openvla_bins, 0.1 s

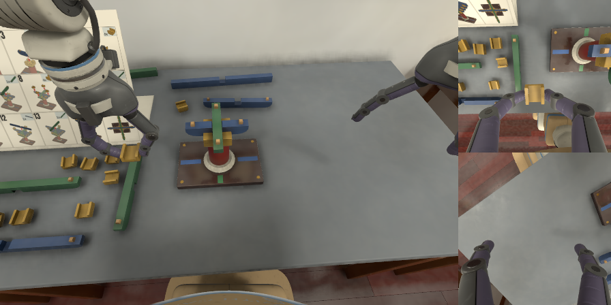R 294 -37 369, 0 58 81, -87 -40 29, 126, tips 0 -74 146, 0 74 147. L -169 -3 377, 0 58 81, 100 -7 5, 25, tips 0 21 146, 0 -20 146. Base. Head 0 54. Camera 467, 0 -58 -82

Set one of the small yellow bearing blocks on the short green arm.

128 128 128 128 128 128 255 128 128 128 128 128 128 146 121 125 128 128 128 21 128 128 128 128 128 128 128 128 128 128 128
